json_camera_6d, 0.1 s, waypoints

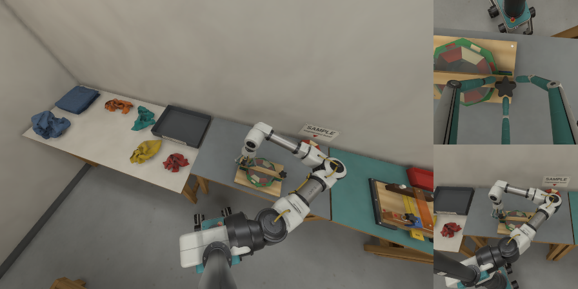R 182 119 984, 0 50 87, -71 -61 35, 54, tips 0 -33 199, 29 17 199, -29 17 199. Base. Camera 1044, 0 -50 -87
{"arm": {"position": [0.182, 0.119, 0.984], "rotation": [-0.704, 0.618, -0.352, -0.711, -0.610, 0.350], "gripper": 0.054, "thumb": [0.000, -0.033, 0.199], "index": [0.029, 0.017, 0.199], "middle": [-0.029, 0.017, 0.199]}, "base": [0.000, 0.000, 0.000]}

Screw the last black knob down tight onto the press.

{"arm": {"position": [0.178, 0.119, 0.984], "rotation": [-0.827, 0.490, -0.274, -0.562, -0.717, 0.413], "gripper": 0.037, "thumb": [0.000, -0.025, 0.199], "index": [0.021, 0.012, 0.199], "middle": [-0.021, 0.012, 0.199]}, "base": [0.000, 0.000, 0.000]}
